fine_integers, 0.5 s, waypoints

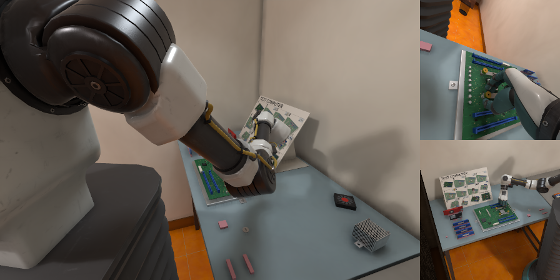R 469 -321 56, 1 4 -100, 9 99 4, 20, tips 15 29 124, 24 64 125, 6 65 125, -10 40 66, -21 39 60. Base. Camera -192 -312 510, 90 16 -41, 15 -99 -6
46879,-32126,5589,1477,31313,621,2024,1492,2912,12408,2398,6412,12515,647,6460,12501,-975,4049,6622,-2086,3927,5961,0,0,0

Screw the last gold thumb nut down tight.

46987,-32060,5521,3722,31126,633,1029,1503,3030,12423,2403,5570,12525,647,5612,12509,-980,4055,6582,-2062,3930,5971,3,0,-1
